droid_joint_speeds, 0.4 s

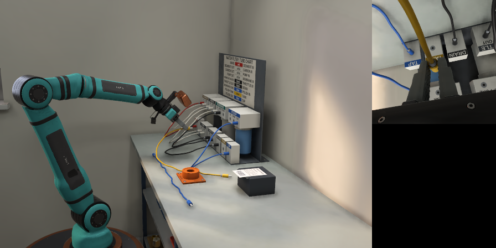R joints -23 -25 127 -32 40 46, 533 114 167, 71 -8 -70, 10 100 -1, 13. Camera -33 -1621 623, 30 92 -24, 95 -31 0

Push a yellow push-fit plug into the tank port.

[0.28, 0.35, 0.05, 0.00, -0.51, -0.14, 1.00]
